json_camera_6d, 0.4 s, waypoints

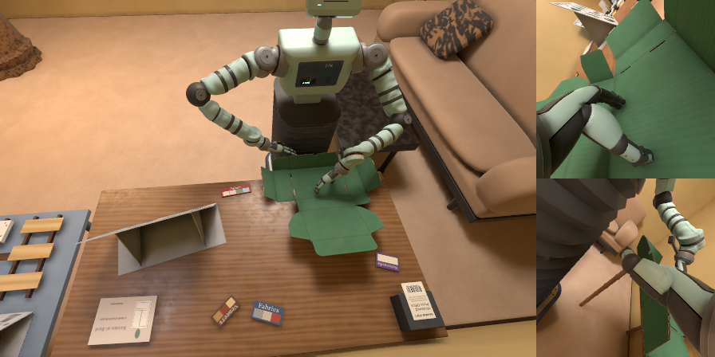R 57 -108 1243, 19 55 82, 98 -3 -20, 44, tips 51 68 52, 22 120 81, 4 129 85. L 266 36 1161, -3 56 83, 86 -41 31, 81, tips 14 6 103, 18 -89 104, 4 -89 105. Base. Camera 1769, 2 -54 -84
{"right": {"position": [0.057, -0.108, 1.243], "rotation": [0.083, -0.837, 0.541, 0.979, -0.033, -0.201], "gripper": 0.044, "thumb": [0.051, 0.068, 0.052], "index": [0.022, 0.120, 0.081], "middle": [0.004, 0.129, 0.085]}, "left": {"position": [0.266, 0.036, 1.161], "rotation": [-0.517, -0.721, 0.462, 0.856, -0.413, 0.312], "gripper": 0.081, "thumb": [0.014, 0.006, 0.103], "index": [0.018, -0.089, 0.104], "middle": [0.004, -0.089, 0.105]}, "base": [0.000, 0.000, 0.000]}

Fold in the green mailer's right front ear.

{"right": {"position": [-0.026, -0.087, 1.239], "rotation": [0.148, -0.830, 0.537, 0.980, 0.051, -0.191], "gripper": 0.044, "thumb": [0.051, 0.068, 0.052], "index": [0.022, 0.120, 0.081], "middle": [0.003, 0.129, 0.086]}, "left": {"position": [0.266, 0.039, 1.168], "rotation": [-0.518, -0.722, 0.459, 0.855, -0.427, 0.294], "gripper": 0.080, "thumb": [0.016, 0.006, 0.103], "index": [0.017, -0.089, 0.104], "middle": [0.004, -0.086, 0.106]}, "base": [0.000, 0.000, 0.000]}
